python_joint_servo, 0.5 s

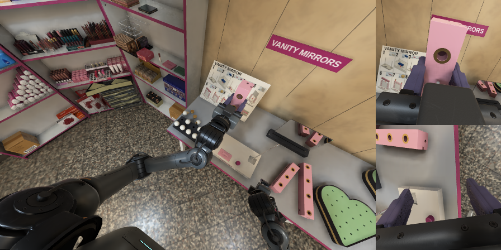R joints -6 36 -26 124 -10 -88 -37, 410 -269 120, 43 -27 -86, -89 5 -46, 94. L joints 26 8 -49 112 46 -41 -5, 611 20 439, 99 -14 0, -14 -99 0, 43. Torso joints 579. Base. Head 29 61. Camera 217 32 835, 43 24 -87, 49 -87 0
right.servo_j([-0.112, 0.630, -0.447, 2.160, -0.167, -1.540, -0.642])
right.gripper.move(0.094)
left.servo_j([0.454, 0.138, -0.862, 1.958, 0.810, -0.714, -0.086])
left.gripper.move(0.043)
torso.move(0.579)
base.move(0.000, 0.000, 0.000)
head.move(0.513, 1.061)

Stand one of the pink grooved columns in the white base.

left.servo_j([0.426, 0.150, -0.870, 1.931, 0.795, -0.663, -0.053])
left.gripper.move(0.033)
